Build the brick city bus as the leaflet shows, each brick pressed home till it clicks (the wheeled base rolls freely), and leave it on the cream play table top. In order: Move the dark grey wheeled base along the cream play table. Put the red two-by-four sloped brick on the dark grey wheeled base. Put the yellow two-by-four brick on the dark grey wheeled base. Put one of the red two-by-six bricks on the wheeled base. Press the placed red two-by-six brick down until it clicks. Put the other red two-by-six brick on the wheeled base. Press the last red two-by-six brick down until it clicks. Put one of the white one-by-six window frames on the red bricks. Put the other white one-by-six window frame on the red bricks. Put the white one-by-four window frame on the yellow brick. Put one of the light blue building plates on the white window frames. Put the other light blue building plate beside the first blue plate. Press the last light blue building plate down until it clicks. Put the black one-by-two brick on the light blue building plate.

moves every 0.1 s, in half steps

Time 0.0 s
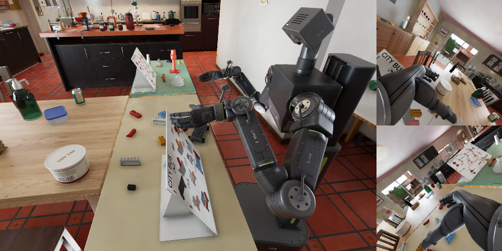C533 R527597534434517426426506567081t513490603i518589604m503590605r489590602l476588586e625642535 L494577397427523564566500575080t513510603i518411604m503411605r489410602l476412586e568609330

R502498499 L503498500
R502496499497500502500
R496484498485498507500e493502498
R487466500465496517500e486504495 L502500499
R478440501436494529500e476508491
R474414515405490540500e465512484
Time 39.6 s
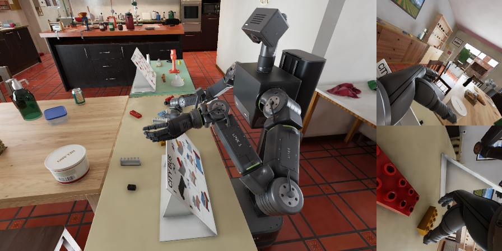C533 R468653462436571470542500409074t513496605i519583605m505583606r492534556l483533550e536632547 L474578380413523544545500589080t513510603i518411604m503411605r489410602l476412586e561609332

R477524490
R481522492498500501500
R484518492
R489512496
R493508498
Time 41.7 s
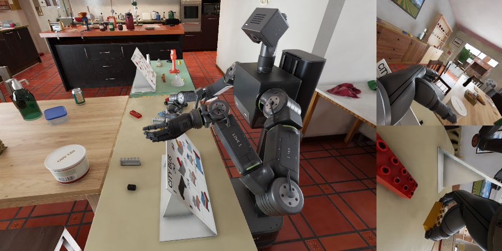C533 R465647471433571476533499406059t513503605i520575605m505574605r492534554l482533549e537629550 L474578379413523544545500589080t513510603i518411604m503411605r489410602l476412586e561609332

R513456616500530500500i499487500m500488499l500500498
R512464617500534500500r500500498l500500498
R513470616500536500500t500522498r500500498e565444569
R512474614501538502500r500500498l500500498
R511478613503538500500
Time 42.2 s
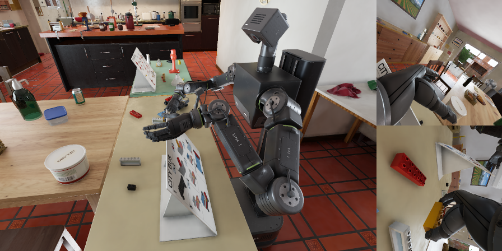C533 R467640496429571494508499400058t513503605i520573605m506574605r492533551l482533546e550618566 L474577380413523544545500589080t513510603i518411604m503411605r489410602l476412586e562609332

R510480611502540499500i499489499r500500498l500501498
R510482611500540500500e565446539
R511484610500540500500r500500498l500501498e569468525
R511486610501540502500
R510488611503542500500
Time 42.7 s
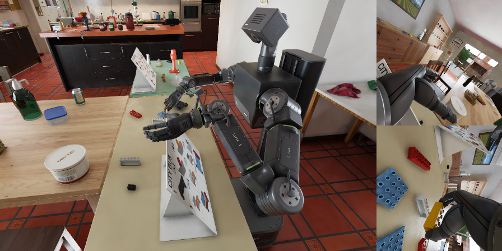C533 R468636519431571513481499402058t512503605i520573605m506574605r492533549l482534544e564608574 L474577380413523544545500589080t513510603i518411604m503411605r489410602l476412586e562609332

R509492614503542500500t502523498r499501499l500501499
R510494618502542499500
R511496620500540500500
R512500621502540499500
R511502623503540500500r500501499
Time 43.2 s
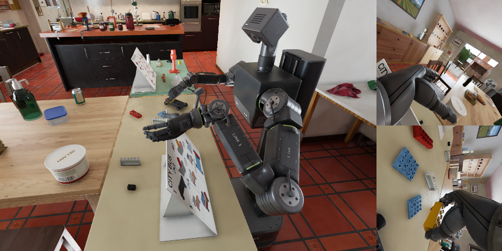C533 R470635544437571532454499411058t513503605i520574605m506574605r491534548l482535543e576612572 L474577380413523544545500589080t513510603i518411604m503411605r489410602l476412586e561609332

R510508626502538499500
R510514626500534500500
R512522617500528500500
R512530604502524499500
R510540578502518499500
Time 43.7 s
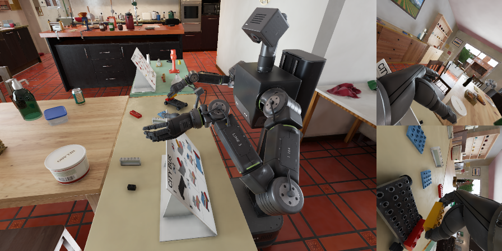C533 R472639568445571545437500423058t513503605i520574605m506574605r492535547l482535543e582615570 L474577380413523544545500589080t513510603i518411604m503411605r489410602l476412586e561609332

R506546551502514499500
R504542525
R503532510
hold
R503508500
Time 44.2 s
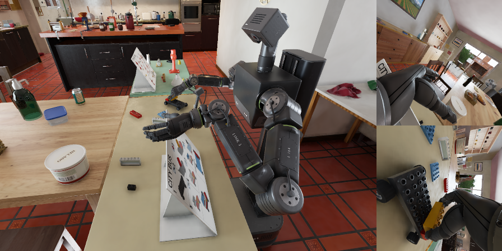C533 R472646573448571547433500426058t513503605i520574605m506574605r492535547l482535543e583617569 L474577380413523544545500589080t513510603i518411604m503411605r489410602l476412586e561609332

hold
Rt500523498r500501500
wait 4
R502498499
hold
hold
R502500499500500503500
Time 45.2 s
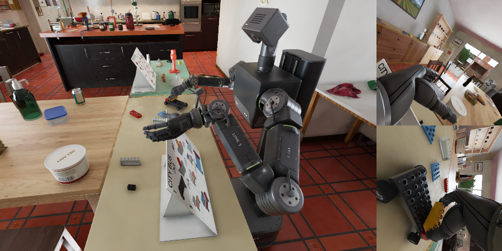C533 R472646573448571547433500426058t513503605i520574605m506574605r492536547l482535543e583617568 L474577380413523544545500589080t513510603i518411604m503411605r489410602l476412586e561609332

R498502501
R498504504500498503500
R496506505501498504500
R496506505
hold
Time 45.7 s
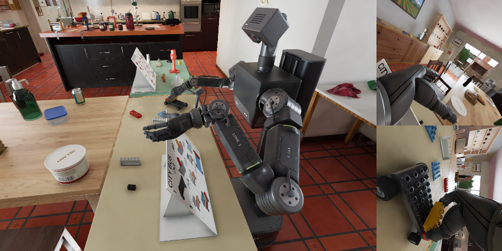C533 R471648574446570547434499425058t513503605i520574605m506574605r492536547l482535543e583618568 L474577380413523544545500589080t513510603i518411604m503411605r489410602l476412586e561609332

R498504501
R500504500498500501500
R500504500
R502504499
R502504499
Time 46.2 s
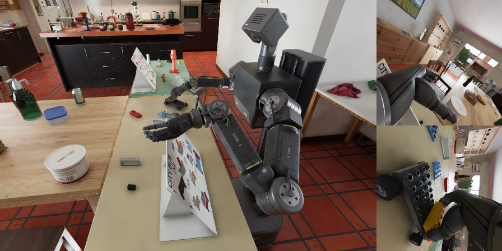C533 R471649574445570547434498425058t513503605i520574605m506574605r492536547l482535543e583618568 L474577380413523544545500589080t513510603i518411604m503411605r489410602l476412586e561609332

R502504499
hold
hold
Rt503523499m499488498
hold
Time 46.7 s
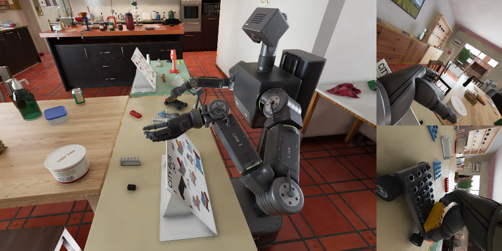C533 R471649574445570547434498425058t512503604i520573605m505574605r492536547l482535543e583618568 L474577380413523544545500589080t513510603i518411604m503411605r489410602l476412586e561609332

hold
R503498500
R503496500
R503494500
R502494499500500503500
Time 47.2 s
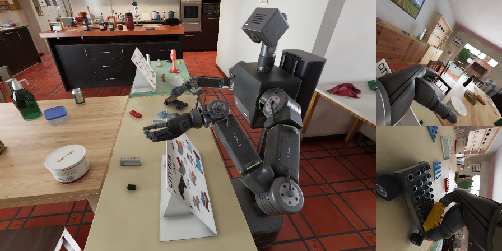C533 R471649574446570547434498425058t513502605i520573605m505573605r492536547l482535543e583618568 L474578380413523544545500589080t513510603i518411604m503411605r489410602l476412586e561609332

hold
R502498499
R502502499
R502504499
R502504499t500523498i500489500m500489498
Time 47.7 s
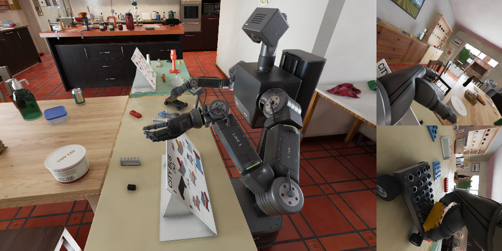C533 R471649574445569547434497425058t513502605i520573605m505573605r492536547l482535543e583618568 L474577380413523544545500589080t513510603i518411604m503411605r489410602l476412586e561609332

R503504500
R501504502
hold
hold
hold
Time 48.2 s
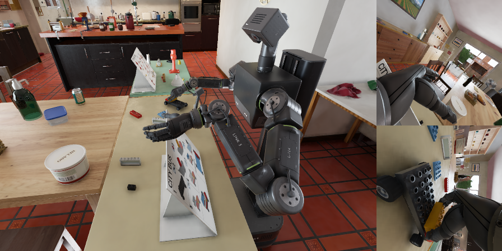C533 R471649574445569547434497425058t511503604i520573605m505574605r492536547l482535543e583618568 L474577380413523544545500589080t513510603i518411604m503411605r489410602l476412586e561609332

R503498500t504523499
R502496499
R502494499500502500500
R500494500
hold
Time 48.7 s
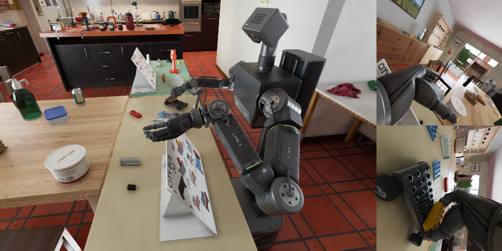C533 R471649574445569547433498426058t513503605i520573605m505573605r492536547l482535543e583618568 L474577380413523544545500589080t513510603i518411604m503411605r489410602l476412586e561609332

R502498499
R502502499
R503504500
R503506500
hold
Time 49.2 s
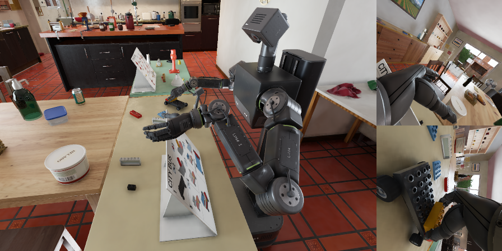C533 R471649574445569547433498426058t512503605i520573605m505574605r492536547l482535543e583619568 L474577380413523544545500589080t513510603i518411604m503411605r489410602l476412586e561609332

hold
hold
R501500502498500501500
R501496502
R503494500
R502494499501500502500
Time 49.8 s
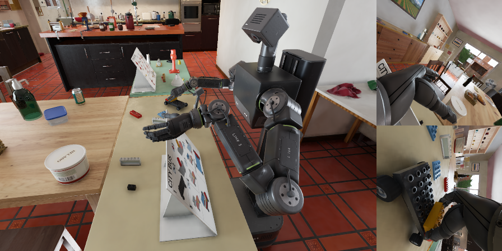C533 R471649574445569547433497426058t513503605i520573605m505574605r492536547l482535543e583619568 L473578380413523544545500589080t513510603i518411604m503411605r489410602l476412586e561609332

hold
R502498499
R502502499
R502504499
R503506500
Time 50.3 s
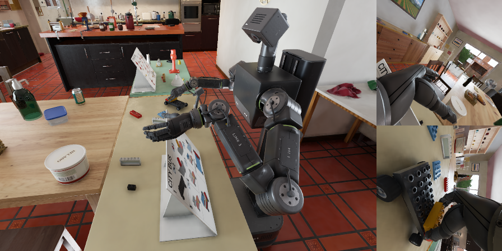C533 R471649574445569547433497426058t513503605i520573605m505574605r492536547l482535543e583619567 L474577380413523544545500589080t513510603i518411604m503411605r489410602l476412586e561609332

hold
hold
hold
R501500502
R500496500
R502494499
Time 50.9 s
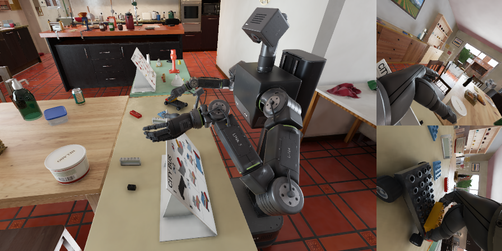C533 R471649574445569548433497426058t512503605i520573605m505574605r492536547l482535543e583619567 L474578380413523544545500589080t513510603i518411604m503411605r489410602l476412586e561609332

R502494499
hold
R503498500
R503502500
R503504500501500502500
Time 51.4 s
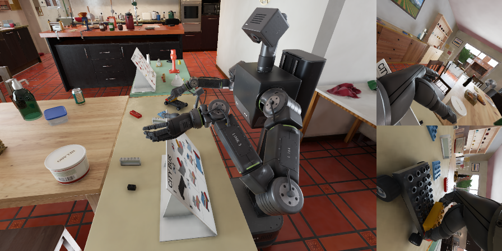C533 R471649574445569547433497426058t514503605i520573605m505573605r492536547l482535543e583619567 L474577380413523544545500589080t513510603i518411604m503411605r489410602l476412586e561609332

R502506499
hold
R500504500
hold
hold
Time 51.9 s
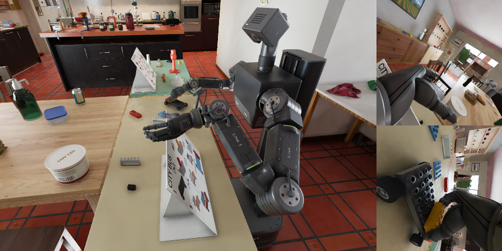C533 R471649574444568548433497426058t511503605i520573605m505574605r492536547l482535543e583619567 L474577380413523544545500589080t513510603i518411604m503411605r489410602l476412586e561609332

hold
R503498500t505523499i498489500m501489499
R503496500
R501494502
R500494500
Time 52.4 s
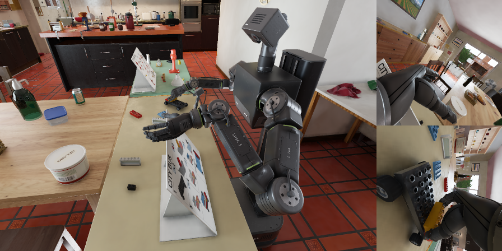C533 R471649574444568548433498426058t513503605i519573605m506574605r492536547l482535543e583619567 L473578380413523544545500589080t513510603i518411604m503411605r489410602l476412586e561609332

hold
R502500499
R502502499t501523498
R502504499
R502506499
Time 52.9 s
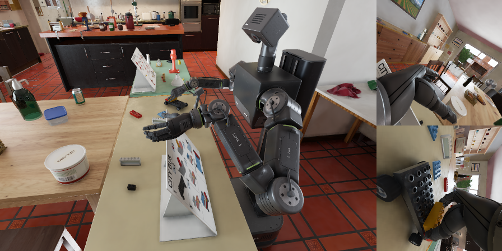C533 R471649574444568548433497426058t513503605i519574605m506573605r492536547l482535543e583619567 L474577380413523544545500589080t513510603i518411604m503411605r489410602l476412586e561609332

hold
R501504502
R501504502
hold
hold
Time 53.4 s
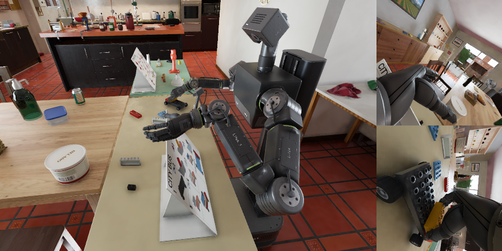C533 R471649573444568548433497426058t512503605i519573605m506574605r492536547l482535543e583619567 L474578379413523544545500589080t513510603i518411604m503411605r489410602l476412586e561609332

hold
R503500500
R503496500
R501494502
R501494502501498502500
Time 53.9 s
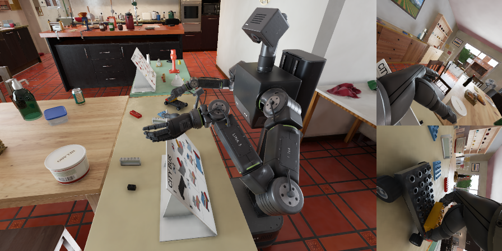C533 R471649573444568548433497426058t512503605i519574605m506574605r492536547l482535543e583619567 L473578380413523544545500589080t513510603i518411604m503411605r489410602l476412586e561609332

hold
R502500499
R502502499
R502504499
R502504499
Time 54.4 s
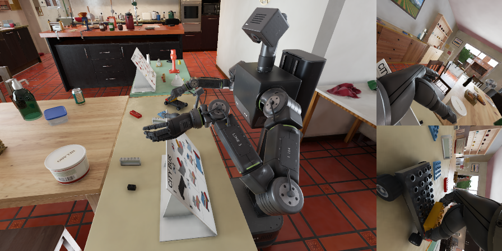C533 R471649574444567548434497425058t513503605i519574606m506574605r492536547l482535543e584619567 L474577380413523544545500589080t513510603i518411604m503411605r489410602l476412586e561609332

R502506499
hold
hold
hold
hold
R501500502
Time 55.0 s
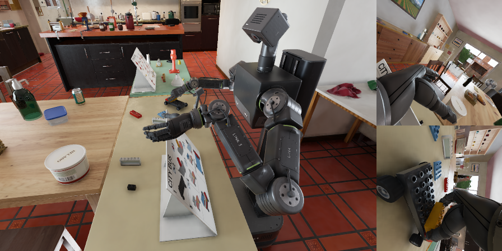C533 R471649573444567548434497425058t512503604i519573606m506574605r492536547l482535543e584619567 L474577380413523544545500589080t513510603i518411604m503411605r489410602l476412586e561609332

R501496502
R501494502t504523499i500489500m499488498
R503494500
hold
R502500499
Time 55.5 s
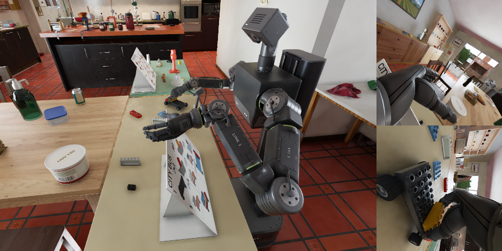C533 R471649574444567548434498425058t514503605i520574606m505573605r492536547l482535543e584619567 L474577380413523544545500589080t513510603i518411604m503411605r489410602l476412586e561609332

R502502499
R500504500
R502506499
hold
R503504500
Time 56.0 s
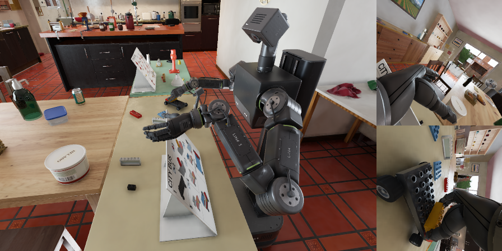C533 R471649573444567548434498425058t512503605i519573606m505574605r492536547l482535543e584619567 L474577380413523544545500589080t513510603i518411604m503411605r489410602l476412586e561609332

hold
R501504502
hold
hold
hold
R501500502
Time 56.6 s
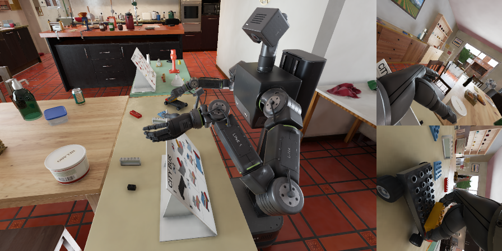C533 R471649573444567548434498425058t512503605i519573606m505574605r492536547l482535543e584619567 L474578379413523544545500589080t513510603i518411604m503411605r489410602l476412586e561609332

R501496502
R501494502
R501494502501498502500
R501496502
R501500502
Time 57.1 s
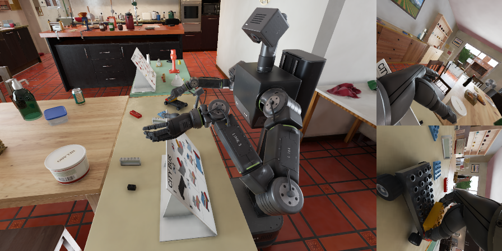C533 R471649574443567548434498425058t514503605i519574606m505573605r492536547l482535543e584618567 L473577380413523544545500589080t513510603i518411604m503411605r489410602l476412586e561609332

R503502500t500523498m500489498
R503504500
R503506500
hold
R502504499
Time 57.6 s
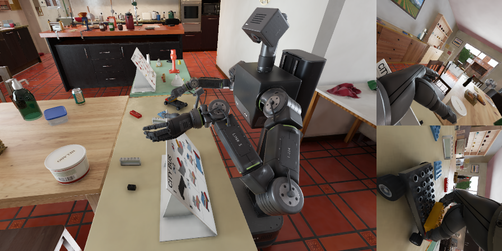C533 R471649574443567548434498425058t512503605i519574606m505574605r492536547l482535543e584618567 L474577380413523544545500589080t513510603i518411604m503411605r489410602l476412586e561609332

hold
hold
hold
R500498500
R501492502t504523498
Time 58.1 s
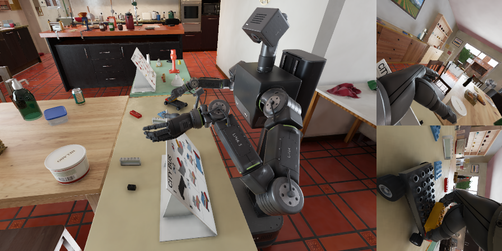C533 R471649574443567548434498425058t511503605i519573606m505574605r492536547l482535543e584619567 L474577380413523544545500589080t513510603i518411604m503411605r489410602l476412586e561609332

R501490502
R500490500
R500492500
R500494500500502503500
R500498500t500523498i499489499
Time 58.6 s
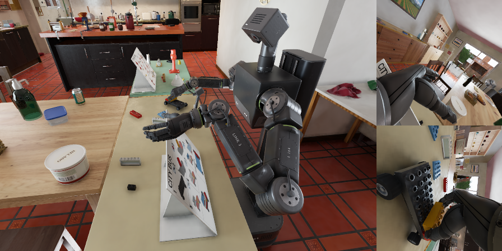C533 R471648574443567548434498425058t514503605i520574606m505573605r492536547l482535543e584618568 L474577380413523544545500589080t513510603i518411604m503411605r489410602l476412586e561609332

R500500500
R501504502
R501504502
R502506499
R502504499t499523498m501489498
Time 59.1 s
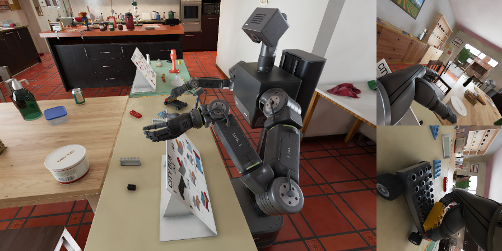C533 R471649574443566548434497425058t513503605i519574605m505574605r492536547l482535543e584619567 L474577380413523544545500589080t513510603i518411604m503411605r489410602l476412586e561609332

R502506499
hold
hold
Rt504523499
hold
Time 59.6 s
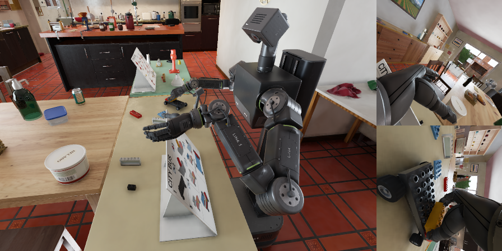C533 R471649574443566548434497425058t511503604i519573605m506574605r492536547l482535543e584619567 L474578380413523544545500589080t513510603i518411604m503411605r489410602l476412586e561609332

hold
R501498502
R503494500
R503490500
R503490500498502501500
R501494502
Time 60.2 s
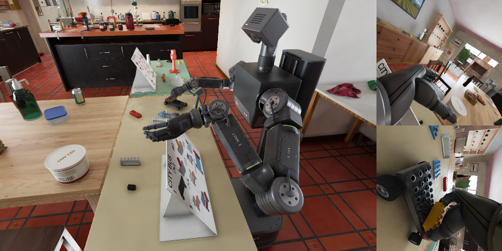C533 R471648574443566548433497426058t513503605i519573605m506573605r492536547l482535543e584619567 L474577380413523544545500589080t513510603i518411604m503411605r489410602l476412586e561609332

R501498502
R500502503
R498504501
R498504501
R498504501
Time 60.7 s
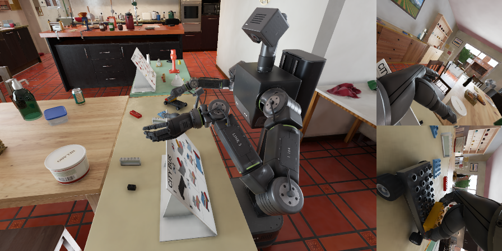C533 R470649575443566548433496426058t513503605i519573605m506573605r492536547l482535543e583619567 L474577380413523544545500589080t513510603i518411604m503411605r489410602l476412586e561609332

R500504503
R500506503
hold
hold
hold
